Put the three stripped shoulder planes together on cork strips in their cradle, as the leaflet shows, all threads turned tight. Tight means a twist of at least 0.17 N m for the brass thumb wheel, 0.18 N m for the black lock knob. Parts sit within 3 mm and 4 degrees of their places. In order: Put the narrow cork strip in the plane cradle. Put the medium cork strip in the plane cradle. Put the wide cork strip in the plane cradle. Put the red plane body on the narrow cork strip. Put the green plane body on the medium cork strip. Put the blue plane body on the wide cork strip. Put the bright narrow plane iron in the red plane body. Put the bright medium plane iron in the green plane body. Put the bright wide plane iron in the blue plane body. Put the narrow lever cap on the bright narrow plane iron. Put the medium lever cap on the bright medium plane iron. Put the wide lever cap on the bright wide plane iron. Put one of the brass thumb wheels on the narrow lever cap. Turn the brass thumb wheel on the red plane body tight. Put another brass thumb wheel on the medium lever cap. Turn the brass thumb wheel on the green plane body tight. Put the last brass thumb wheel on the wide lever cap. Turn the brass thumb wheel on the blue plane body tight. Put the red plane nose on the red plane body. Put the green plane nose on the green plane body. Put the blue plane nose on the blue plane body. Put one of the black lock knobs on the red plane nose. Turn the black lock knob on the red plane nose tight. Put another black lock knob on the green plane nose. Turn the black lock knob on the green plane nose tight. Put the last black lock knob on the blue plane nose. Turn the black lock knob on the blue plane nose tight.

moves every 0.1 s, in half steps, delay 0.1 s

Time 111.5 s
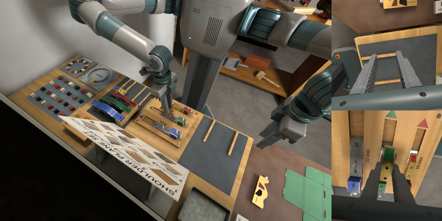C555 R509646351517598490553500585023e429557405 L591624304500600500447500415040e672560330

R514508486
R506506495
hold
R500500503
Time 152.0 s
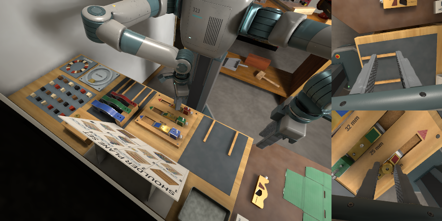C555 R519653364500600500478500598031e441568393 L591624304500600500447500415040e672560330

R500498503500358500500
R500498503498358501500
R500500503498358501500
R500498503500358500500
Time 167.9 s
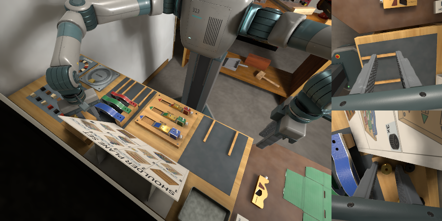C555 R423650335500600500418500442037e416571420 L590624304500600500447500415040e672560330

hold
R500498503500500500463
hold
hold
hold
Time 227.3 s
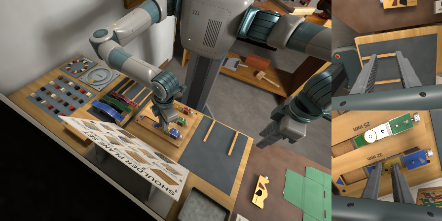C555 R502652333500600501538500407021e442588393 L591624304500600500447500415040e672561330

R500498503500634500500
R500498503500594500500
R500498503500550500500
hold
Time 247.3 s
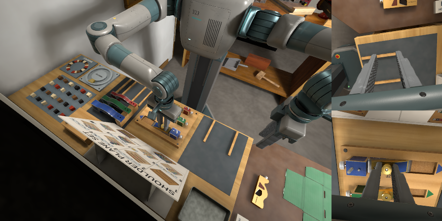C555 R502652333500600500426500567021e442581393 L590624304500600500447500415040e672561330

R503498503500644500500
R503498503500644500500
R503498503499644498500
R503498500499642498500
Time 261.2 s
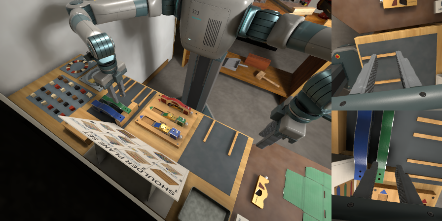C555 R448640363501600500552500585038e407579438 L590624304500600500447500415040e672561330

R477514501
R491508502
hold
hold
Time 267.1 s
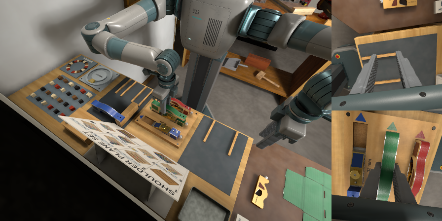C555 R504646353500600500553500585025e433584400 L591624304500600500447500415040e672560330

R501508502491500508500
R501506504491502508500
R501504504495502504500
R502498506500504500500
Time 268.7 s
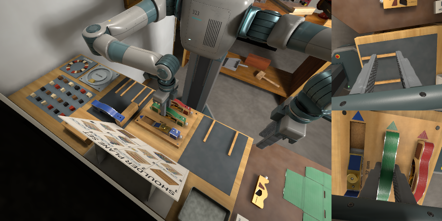C555 R504651353500600500553500585025e433586400 L591624304500600500447500415040e672561330

R500498503498500501520
hold
hold
hold
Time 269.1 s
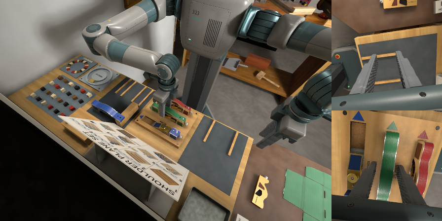C555 R504651353500600500553500585045e433586400 L591624304500600500447500415040e672561330

R498498501
R497486503
R498470504
R498446504
R490430503
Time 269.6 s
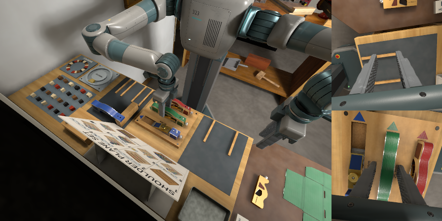C555 R504649353500600500553500585045e433585400 L591624304500600500447500415040e672561330

R456430503
R419440503
R389464505
R375482503
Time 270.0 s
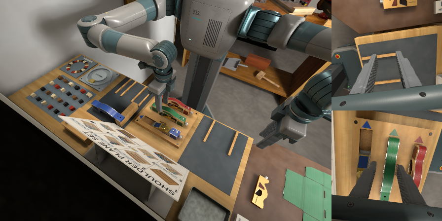C555 R498638353499600500553500585045e430578403 L591624304500600500447500415040e672561330

R370496504
R370504504
R370506504500500500500
R370508504
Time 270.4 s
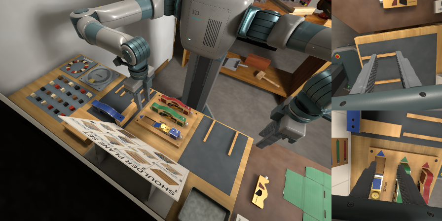C555 R476636353500600500553500585045e419578415 L590624304500600500447500415040e672561330

R370508504
R373508505
R383510504
R398514503e483502535
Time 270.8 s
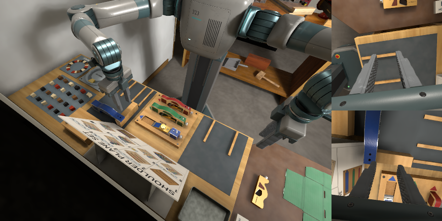C555 R454638353501600500553500585045e412579427 L591624304500600500447500415040e672561330

R419516503e488500526
R440518503
R464518504
R480514504
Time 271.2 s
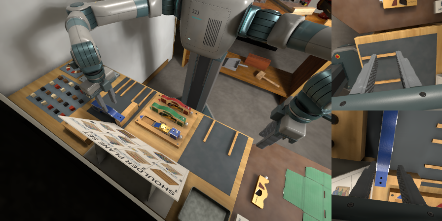C555 R439641353501600500553500585045e409579433 L590624304500600500447500415040e672560330

R490508503
hold
hold
hold
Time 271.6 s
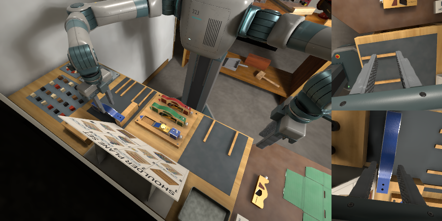C555 R436643353500600500553500585045e409580434 L590624304500600500447500415040e672560330

R494500505
R488502510
R476504518
R470508523
R464516525
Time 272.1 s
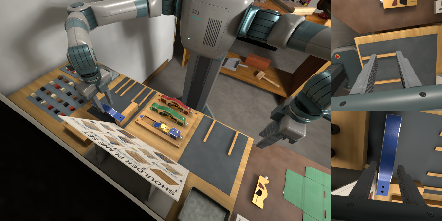C555 R434644354500600500553500585045e408580435 L591624304500600500447500415040e672560330

R465524524
R476534518
R488540510
R497538505
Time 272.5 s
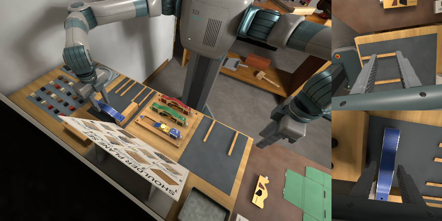C555 R429647357500600500553500585045e406582440 L590624304500600500447500415040e672560330

R500532503
R500524503
R500518503
hold
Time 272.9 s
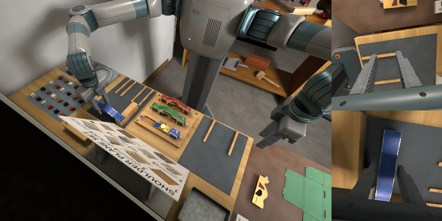C555 R428654358500600500553500585045e406585440 L590624304500600500447500415040e672560330

hold
hold
R501498502500500500460
R501498502500500500460
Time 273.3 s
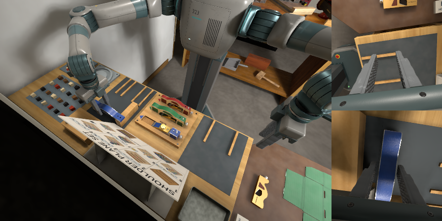C555 R428655358500600500553500585045e407586441 L590624304500600500447500415040e672560330

R501498502500500500460
hold
R501496502
R501486502
R503472500
R516450497
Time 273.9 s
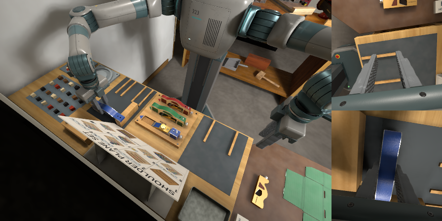C555 R428655358500600500553500585032e407586441 L590624304500600500447500415040e672560330

R536432490
R568430482
R593434474
R611446467
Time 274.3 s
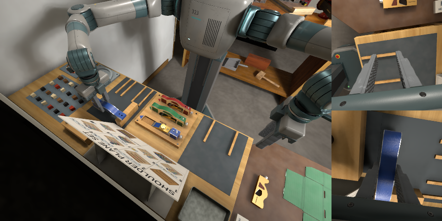C555 R433647356500600500553500585032e407582438 L590624304500600500447500415040e672560330

R617458465
R619468465
R618472466
R618474466e548488420
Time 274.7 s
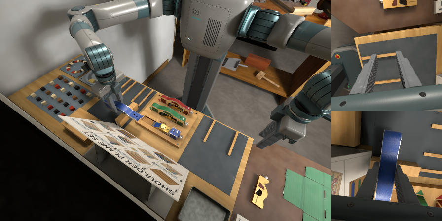C555 R453641350500600500553500585032e413580426 L590624304500600500447500415040e672560330

R618476466e554488418
R619478465e558490420
R618482466e562494419 Le493502495
R608490470e560496429
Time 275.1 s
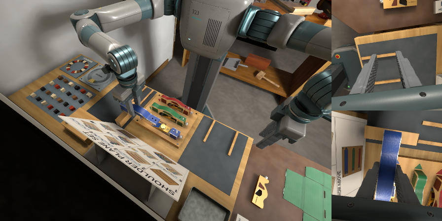C555 R473638344500600500553500585032e422578412 L590624304500600500447500415040e672560330

R593502477e557502437
R568510485e544510455 Le495500497
R546516490e529514473
R523516496e518514485 Le495494497
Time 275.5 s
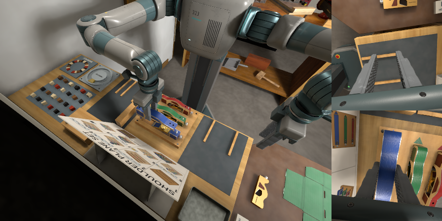C555 R490639339500600500553500585032e432579401 L591624304500600500447500415040e672561330

R510514499e509512492
R503506503e505510496
Re503502497
hold
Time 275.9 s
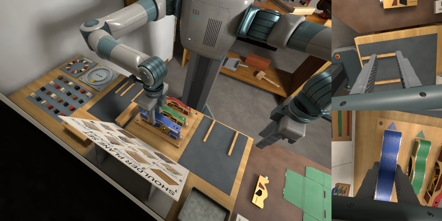C555 R493643338500600500553500585032e434582399 L590624304500600500447500415040e672560330

hold
hold
R500498503
R500506503
R501510504
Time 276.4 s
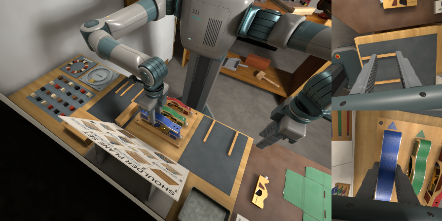C555 R493644338500600500553500585032e434582399 L591624304500600500447500415040e672560330

R501506504
R501500504
R501498502498500501500
R501502502495500504500
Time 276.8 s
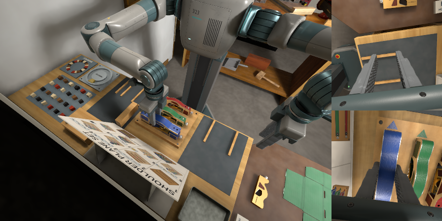C555 R493647338500600500553500585032e434584399 L590624304500600500447500415040e672560330

R503506503490500506500
R501504504490502506500
R502500506
R502494506500504500500
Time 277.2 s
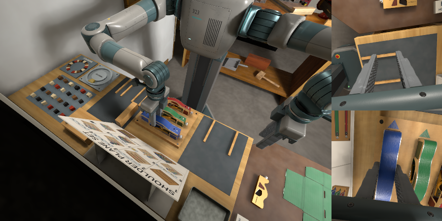C555 R493649338498600495553505584032e433585400 L590624304500600500447500415040e672560330

R504492507507504496500
R502492506514502491500
R500492506518498487500
R498494504512498493500
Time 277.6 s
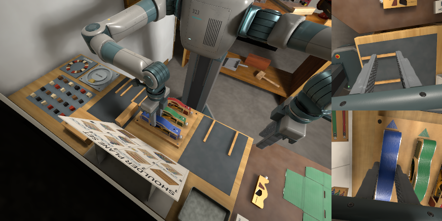C555 R494649338499600498554502584032e434585400 L590624304500600500447500415040e672560330

R498496504500498500500
R498500504
R498500504495500504500
R500498503
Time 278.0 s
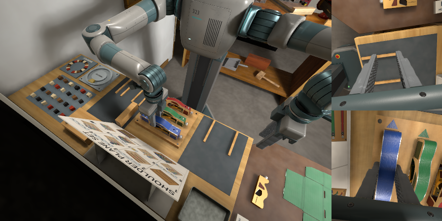C555 R493650338501600501553499585032e434586400 L591624304500600500447500415040e672560330

hold
hold
hold
R500498503497500500510
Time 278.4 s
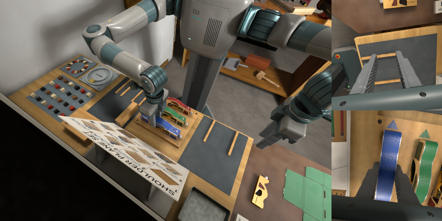C555 R493651338500600501553499585032e434586400 L591624304500600500447500415040e672560330

R500498503497500500508
hold
hold
R498494504
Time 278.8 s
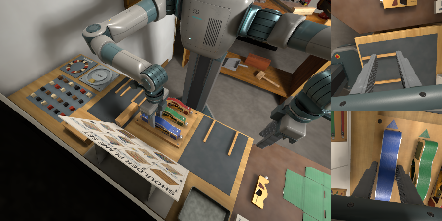C555 R493651338500600499553500585040e434586400 L591624304500600500447500415040e672560330

R498480504
R498456504
R495432504500504500500
R476422509501526502500
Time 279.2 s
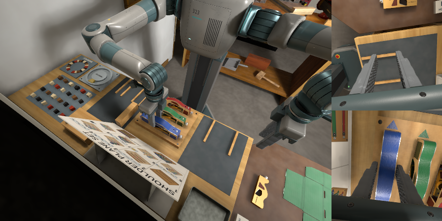C555 R493648338500600499553500585040e433585400 L590624304500600500447500415040e672560330

R443430519504564502500e476452521
R412450529505600503500
R393470535505620503500
R390486537507626502500
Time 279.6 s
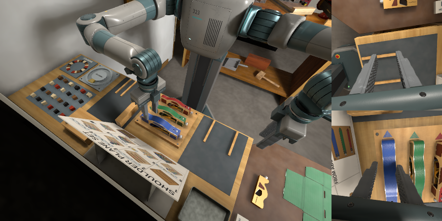C555 R486637340499600501576500565040e429577403 L591624304500600500447500415040e672560330

R390494537508626501500
R392500536508626501500
R391502535508626501500
R391504532509628498500
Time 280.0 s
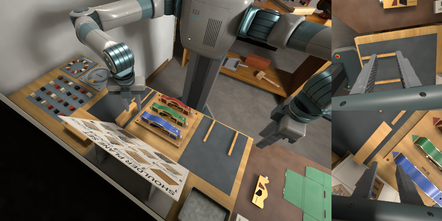C555 R467635346501600505600499495040e420576414 L590624304500600500447500415040e672560330

R388504529507628496500
R386504520506628495500
R385504513506626495500
R385502497503626495500
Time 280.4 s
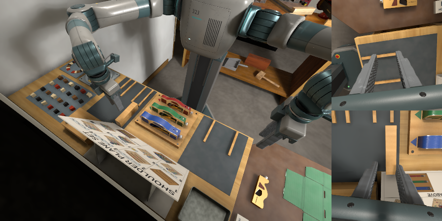C555 R448636350508599507569499427040e413578425 L591624304500600500447500415040e672560330

R385502482503626495500
R386502458500620494500
R392504434500610494500
R414508416499588496500
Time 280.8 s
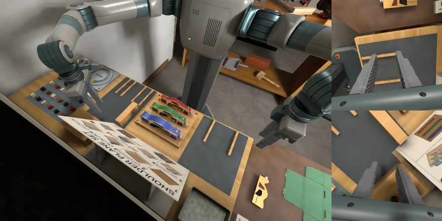C555 R428637347516599500500500400040e410579432 L590624304500600500447500415040e672560330

R446514407499558498500
R473520415498530501500
R493526433
R500526456
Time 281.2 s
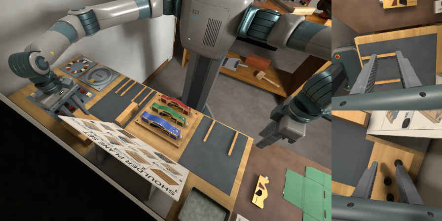C555 R416639332517598494460501409040e415579421 L590624304500600500447500415040e672560330

R502524477497500503500
R501516492
hold
hold
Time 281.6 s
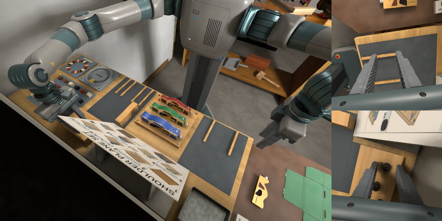C555 R416644326516598493458500409040e419581416 L591624304500600500447500415040e672560330

hold
R501506502
R500514503
R500524503
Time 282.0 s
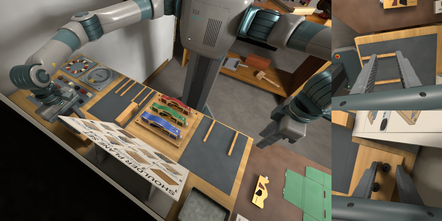C555 R416644326516598492458500409040e419581416 L591624304500600500447500415040e672560330

R500526503
R501524504
R501518504
hold
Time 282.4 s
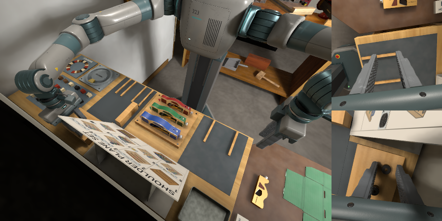C555 R416649326516598493458500409040e420583416 L590624304500600500447500415040e672560330

R500502503
hold
hold
R500498503500500500460
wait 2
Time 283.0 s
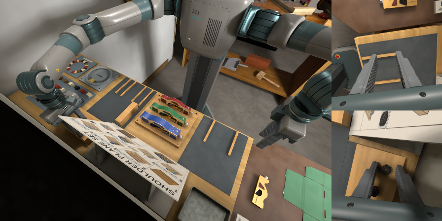C555 R416650326516598492458500409040e420584416 L591624304500600500447500415040e672560330

hold
R501496504
R505486509
R508476519
R519466541
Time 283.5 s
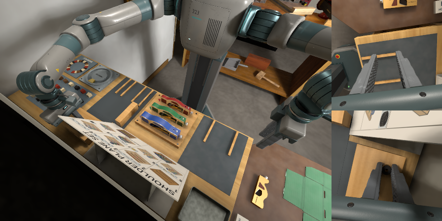C555 R416650326516598493458500409020e419584416 L590624304500600500447500415040e672560330

R530466564
R546468589502498499500e453486581
R558474606502490499500
R575478604502460499500
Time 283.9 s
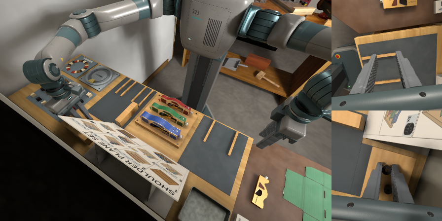C555 R420644335515599492458499409020e413582426 L591624304500600500447500415040e672561330

R590482592500426497500
R596484568503398497500
R595488548503382497500
R592490532502374499500
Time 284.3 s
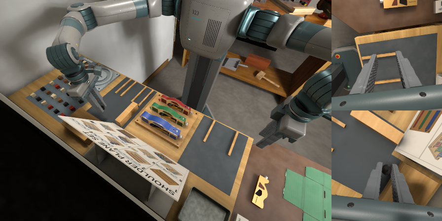C555 R434641351517599498492499400020e408581436 L590624304500600500447500415040e672561330

R587492523502372499500
R584492519500372500500
R581492515502374499500
R578494512500374500500
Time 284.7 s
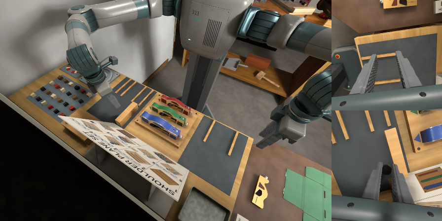C555 R449640356513599511562500422020e411581429 L590624304500600500447500415040e672561330

R579494510500374500500e535478439
R576494507500374500500e535464442
R575494505502374499500e536464443
R575494505502374499500e537462445 Le495502497
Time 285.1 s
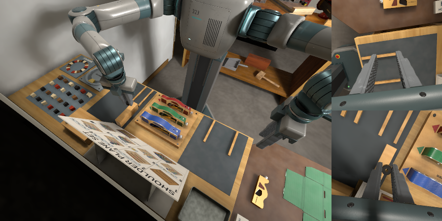C555 R463639357502599517599501486020e417577419 L590624304500600500447500415040e672560330

R574494503502374499500e537458451
R572494502499374498500e540464451
R572494502500374497500
R571494500500374497500
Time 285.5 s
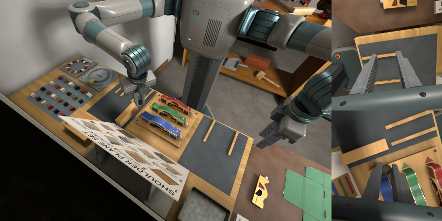C555 R475639357490598514582500558020e424570410 L591624304500600500447500415040e672561330

R571494500500374500500
R571496500500374500500
R572496499500374500500
R572496499502374499500
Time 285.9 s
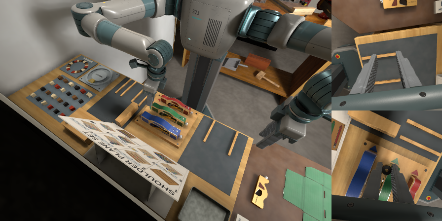C555 R488638357483598503520500598020e429569403 L591624304500600500447500415040e672561330

R572496499499376498500e522494479
R571496500499374498500
R571496500499374498500
R571496500500374500500
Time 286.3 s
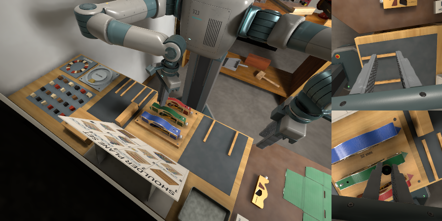C555 R500638357485598491448500585020e434568399 L591624304500600500447500415040e672560330

R572498499500374500500
R572498499500374500500
R572500499500374500500
R571500500499374498500
